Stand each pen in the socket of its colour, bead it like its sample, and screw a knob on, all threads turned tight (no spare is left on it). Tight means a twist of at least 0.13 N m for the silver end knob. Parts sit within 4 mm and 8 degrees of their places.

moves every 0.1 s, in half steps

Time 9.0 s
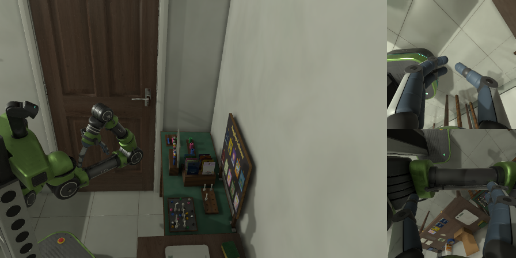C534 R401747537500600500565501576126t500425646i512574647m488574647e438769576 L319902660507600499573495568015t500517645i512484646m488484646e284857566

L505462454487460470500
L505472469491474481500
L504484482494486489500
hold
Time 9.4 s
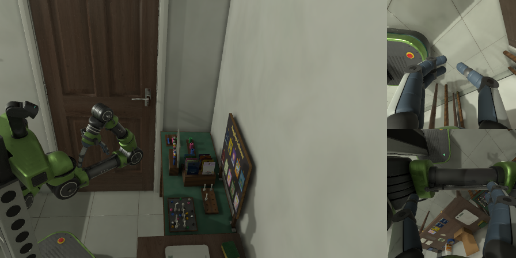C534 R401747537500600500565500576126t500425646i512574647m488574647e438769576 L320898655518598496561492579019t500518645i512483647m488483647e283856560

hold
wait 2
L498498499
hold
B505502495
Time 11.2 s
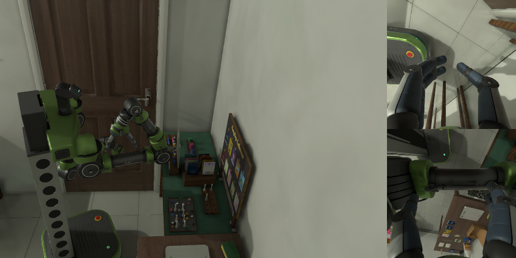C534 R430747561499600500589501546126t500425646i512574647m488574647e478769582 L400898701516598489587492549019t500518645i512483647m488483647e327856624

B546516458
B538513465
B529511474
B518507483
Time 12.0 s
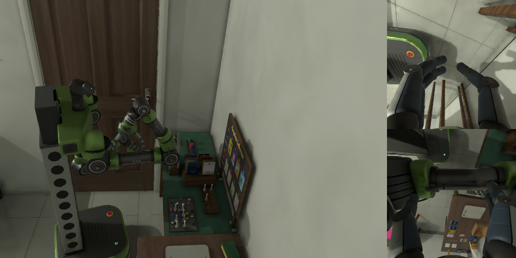C534 R438747564500600500593500536126t500425646i512574647m488574647e490769581 L423897707515598487591491540019t500518645i512483647m488483647e346856640

B504502497
B505502496
B506502495
B506502495
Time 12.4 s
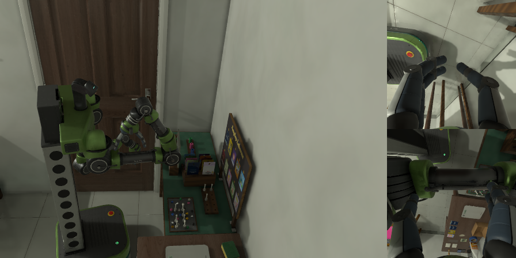C534 R440747565499600500594501535126t500425646i512574647m488574647e491769581 L426898708514598487592492539019t500518645i512483647m488483647e348856642

B506503494
B507503493
B509503492
B509503492
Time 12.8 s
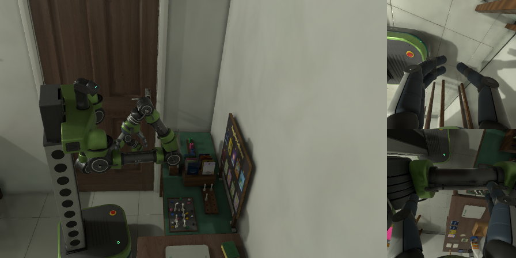C534 R442747566500600500594500533126t500425646i512574647m488574647e493769581 L431898709514598487592492537019t500518645i512483647m488483647e351856644

B510504491
B510504491
B510504491
B510504491
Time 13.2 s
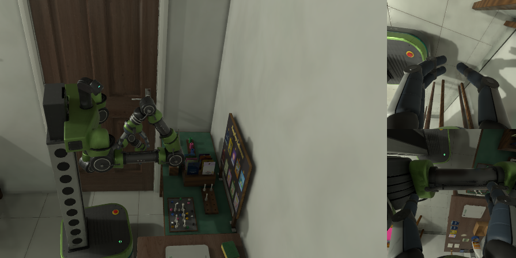C534 R444747567499600500595501531126t500425646i512574647m488574647e496769580 L437898710514598486593492535019t500518645i512483647m488483647e355856647

B510504490
B510504490
B510504490
B511504491
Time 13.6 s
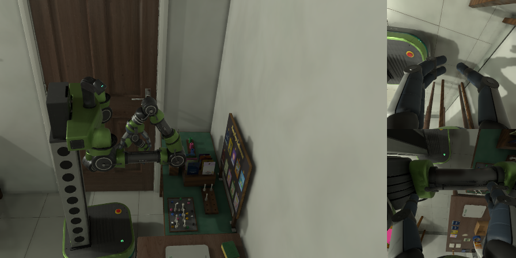C534 R447747567500600500596500528126t500425646i512574647m488574647e499769580 L444898711513598486594492532019t500518645i512483647m488483647e360856651

B510504491
B509504492
B509503492
B509503492
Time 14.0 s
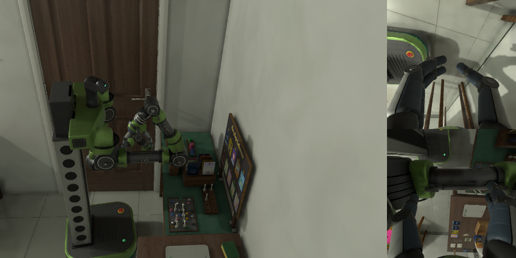C534 R449747568500600500597500526126t500425646i512574647m488574647e502769579 L450898712513598486595492530019t500518645i512483647m488483647e365856654

B508503493
B507503494
B506502494
B505502495
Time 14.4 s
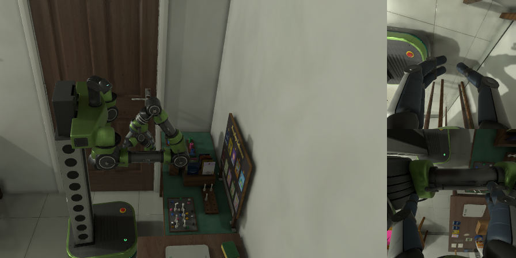C534 R451747569499600500597501524126t500425646i512574647m488574647e504769578 L454898712513598485596492528019t500518645i512483647m488483647e368856656

B504502496
B504501497
B503501497
hold
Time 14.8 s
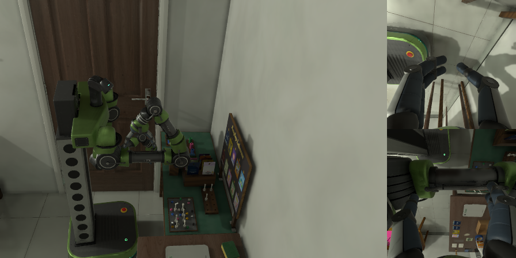C534 R452747569499600500597501523126t500425646i512574647m488574647e505769578 L456898712513598485596492527019t500518645i512483647m488483647e370856657

hold
hold
B501500499
B503501497
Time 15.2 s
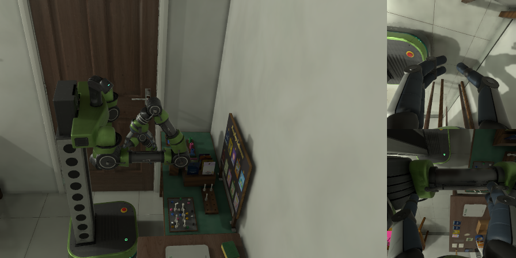C534 R451747569500600500597500523126t500425646i512574647m488574647e505769578 L456898712513598485596492527019t500518645i512483647m488483647e370856657

B504502496
B504502496
B504502496
B505501496
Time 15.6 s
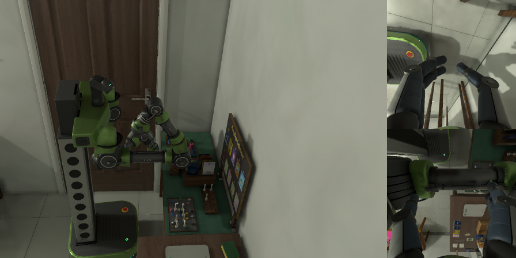C534 R453747569499600500598501521126t500425646i512574647m488574647e506769578 L459898712512598485596492526019t500518645i512483647m488483647e372856658

B505502496
B505502496
B504502496
B504501497
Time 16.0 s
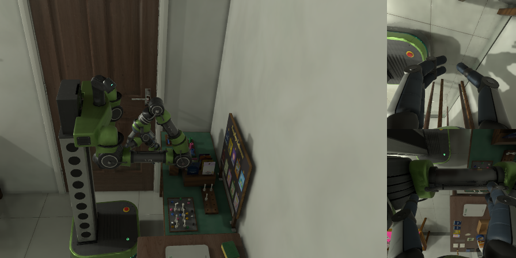C534 R454747570499600500598501520126t500425646i512574647m488574647e507769577 L462898713512598485597492525019t500518645i512483647m488483647e374856659

B503501497
hold
hold
hold
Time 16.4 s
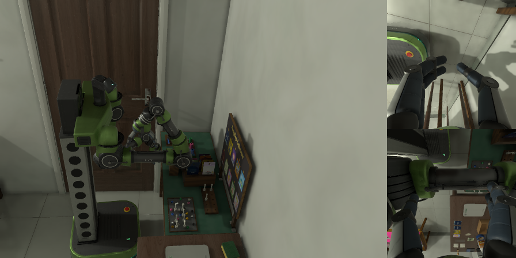C534 R454747570500600500598500520126t500425646i512574647m488574647e508769577 L463898713513598485596491525019t500518645i512483647m488483647e375856659

L498498500500500500500
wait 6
L500500498
hold
hold
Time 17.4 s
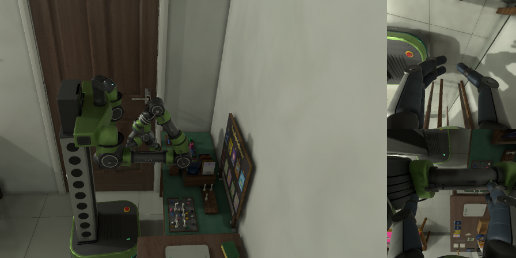C534 R454747570500600500598500520126t500425646i512574647m488574647e508769577 L463898713513598485596491525019t500518645i512483647m488483647e375856659

L498498500
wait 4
R501492485499510504500 L491502498499500504500
R506484466500524510500 L483506498500500508500
R512470433501544520500 L468512496498502517500
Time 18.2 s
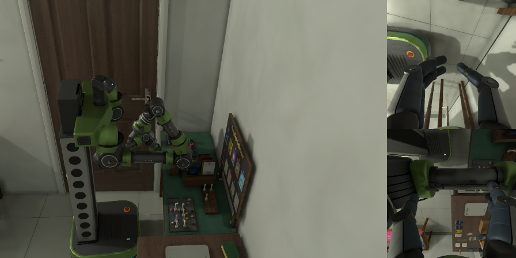C534 R454746568498600500599502516126t500425646i512574647m488574647e508769573 L462898713512598485597492525019t500518645i512483647m488483647e375856659

R515460404503562530500 L453516493498502525500
R510450372507578537500 L440518492497502532500
R499448352512588542500 L432518492496500536500
R482450344516590541500 L430516492496500536500
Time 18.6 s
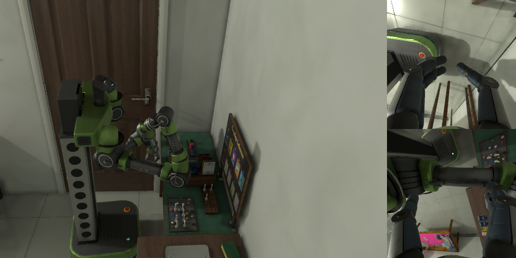C534 R457739551480598507596521479126t500425646i512574647m488574647e503772537 L454901712497599483597507524019t500518645i512483647m488483647e375856659

R469454349519586536500 L435512493496498536500
R461464376517572529500 L445508495497498530500
R463474406513554519500 L458504498497498523500
R472484445509532510500
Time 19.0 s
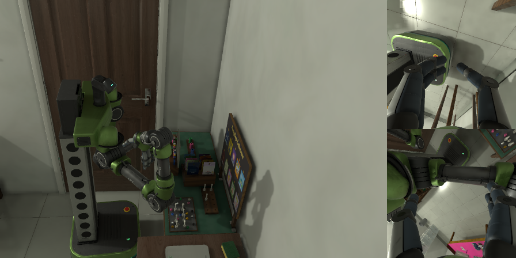C534 R452733530470591528574540446126t500425646i512574647m488574647e483775503 L444902710481596481594524525019t500518645i512483647m488483647e375856659

L486502501
hold
hold
hold
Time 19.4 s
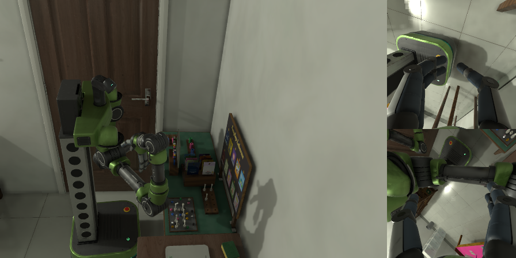C534 R450732527470590531569543442126t500425646i512574647m488574647e479775499 L442903710478596481593527525019t500518645i512483647m488483647e375856659

hold
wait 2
R497498505
hold
R495498503
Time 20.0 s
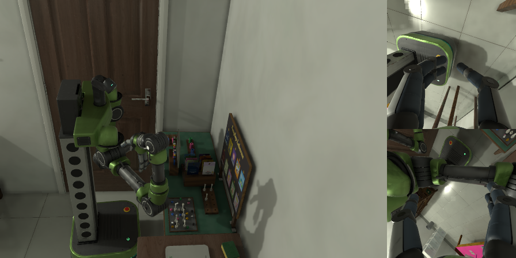C534 R450732527470590531569543442126t500425646i512574647m488574647e479775499 L442903710478596481593527525019t500518645i512483647m488483647e375856659

hold
hold
R497496503 L500498500
R499490502e502492501 L500492500e500492502
R499480502e502482501 L500482500e500482502
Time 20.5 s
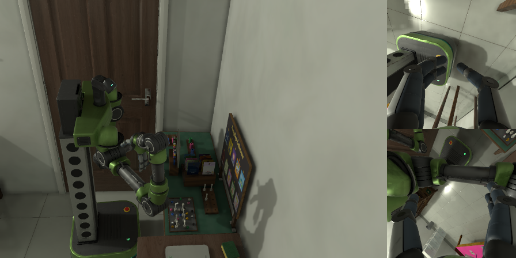C534 R450732527470590531569543442126t500425646i512574647m488574647e479775499 L442902710478596481593527525019t500518645i512483647m488483647e375856659

R499468502e500470502 L499470502e500470500
R496458501e500460502 L499458502e500458500
R496446501e500448500 L498446500e500450500
R496436501e502438500 L498436500e500446502
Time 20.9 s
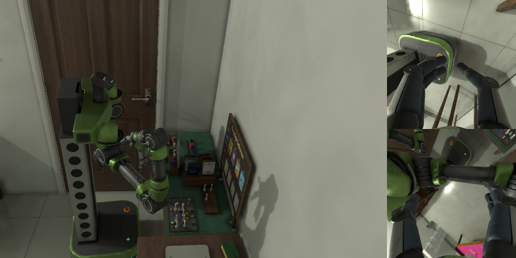C534 R450726527470590531569543442126t500425646i512574647m488574647e479769499 L442897710478596481593527525019t500518645i512483647m488483647e375850659

R497432503e502434500 L498434500e500444502
R497432503e502434501 L498434500e500444502
R497440503e502442501 L499442502e500444502
R497442503e500446502 L498444500e500444502
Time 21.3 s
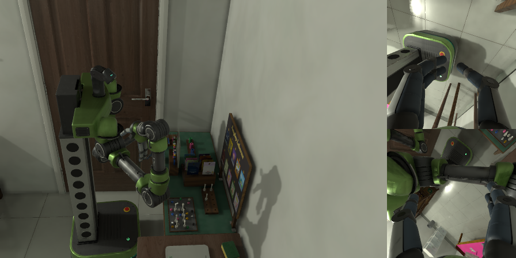C534 R450716527470590531569543442126t500425646i512574647m488574647e479758499 L442886710478596481593527525019t500518645i512483647m488483647e375841659

R496444501e500446502 L498444500e500444502
R496444501e500446502 L498444500e500444500
R496442501e500444502 L498442500e500444502
R497444503e500446502 L498444500e500444500
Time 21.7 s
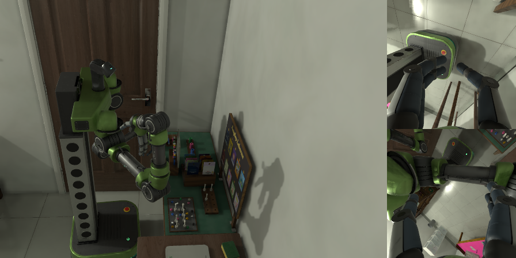C534 R450707527470590531569543442126t500425646i512574647m488574647e479750499 L442877710478596481593527525019t500518645i512483647m488483647e375832659

R499442502e502444501 L499442502e500444502
R499442502e502444501 L499444502e500444502
R499444502e500446502 L499446502e500444502
R497444503e500448502 L498448500e500444500
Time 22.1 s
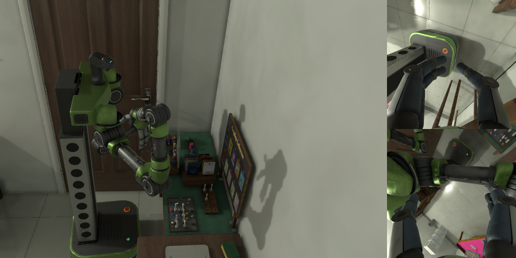C534 R450698527470590531569543442126t500425646i512574647m488574647e479741499 L442869710478596481593527525019t500518645i512483647m488483647e375824659

R496444501e500446500 L498444500e500444500
R496444501e500446500 L498444500e500444500
R496442501e500444500 L498442500e500444502
R497444503e500446502 L498446500e500444500
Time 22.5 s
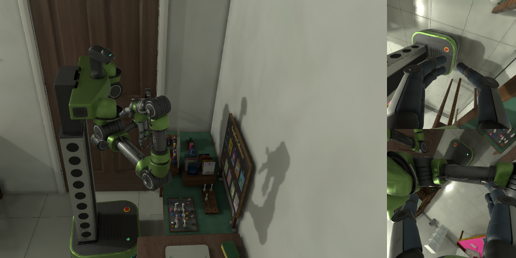C534 R450689527470590531569543442126t500425646i512574647m488574647e479732499 L442860710478596481593527525019t500518645i512483647m488483647e375815659

R497444503e500446502 L498446500e500444500
R497444503e500446502 L498446500e500444500
R497442503e500444502 L499444502e500444502
R497440503e500444502 L499442502e500444502
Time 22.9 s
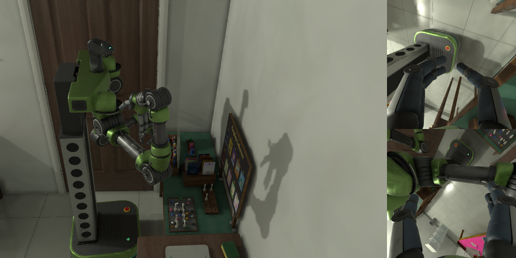C534 R450682527470590531569543442126t500425646i512574647m488574647e479724499 L442852710478596481593527525019t500518645i512483647m488483647e375806659

R497442503e500444502 L499444502e500444502
R496444501e500446502 L498444500e500444500
R496444501e500446500 L498444500e500444500
R496446501e500448500 L498446500e500444500
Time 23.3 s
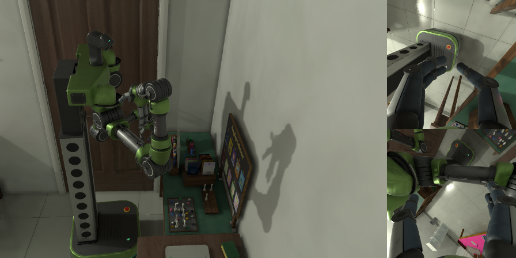C534 R450672527470590531569543442126t500425646i512574647m488574647e479715499 L442842710478596481593527525019t500518645i512483647m488483647e375797659

R497450503e500452502 L498452500e500444500
R497460503e500464502 L498462500e498450500
R497472503 L498474500e500464500
hold
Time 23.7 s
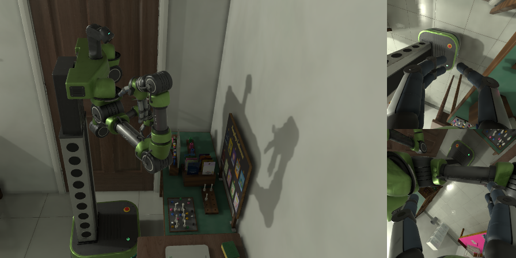C534 R450666527470590531569543442126t500425646i512574647m488574647e479708499 L442836710478596481593527525019t500518645i512483647m488483647e375789659

hold
hold
L499498502
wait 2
L517498512501502494500
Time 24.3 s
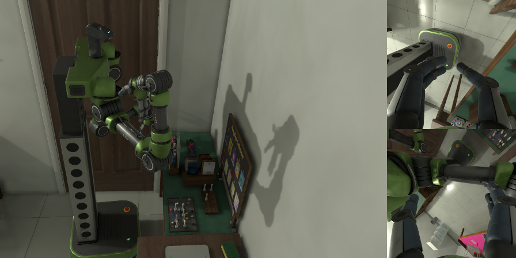C534 R450665527470590531569543442126t500425646i512574647m488574647e479707499 L442835710478596481593527525019t500518645i512483647m488483647e375788659

L541498523501504487500
L576498543501506479500
L606498561501508471500
L629498571502510465500
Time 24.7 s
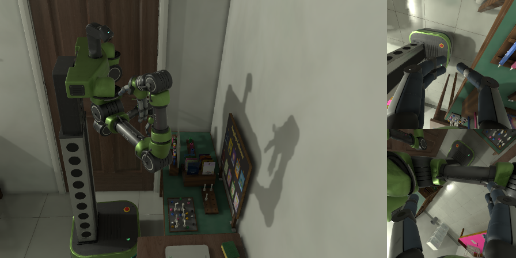C534 R450665527470590531569543442126t500425646i512574647m488574647e479707499 L455835717488598482596516521019t500518645i512483647m488483647e380790664

L638500577503510460500
L636510574503510460500
L625522566504510464500
L591540544504506474500
